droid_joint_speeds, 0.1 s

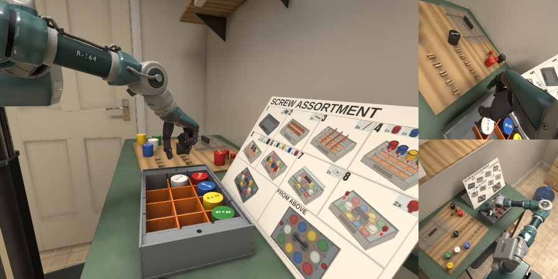R joints 49 94 -62 117 85 -41 2, 442 -351 984, -1 0 -100, 93 37 -1, 30, tips 16 16 124, 15 78 126, 6 43 73, -10 39 64, -21 39 59. Torso joints 741. Base. Camera 284 -881 1162, 42 88 -25, 91 -42 3

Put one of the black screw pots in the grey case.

[0.07, -0.59, 0.15, 0.23, -0.76, -0.50, 0.89, 0.70, 0.000, 0.000, 0.000, 0.000, 0.000, 0.000, 0.000, 0.000, 0.000, 0.000, 0.000, 0.000, 0.000, 0.000, 0.000, 0.000, 0.000, 0.000, 0.00]
